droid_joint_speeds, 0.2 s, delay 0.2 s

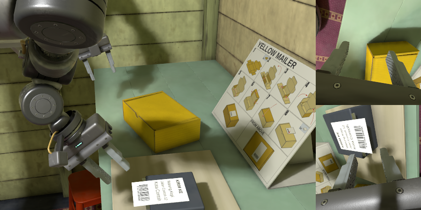R joints 100 28 -134 139 -69 -57 111, 457 -264 137, 59 -3 -81, -81 3 -59, 39. L joints 106 35 -122 131 -67 -19 99, 454 256 162, 25 3 -97, 96 12 26, 64. Torso joints 761. Base. Camera 446 -847 571, 16 88 -44, 98 -18 -1

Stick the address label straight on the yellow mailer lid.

[-0.03, 0.11, 0.05, 0.00, 0.04, -0.04, -0.17, 0.64, 0.00, -0.01, 0.00, 0.01, -0.01, 0.00, 0.02, 0.42, 0.000, 0.000, 0.000, 0.00]
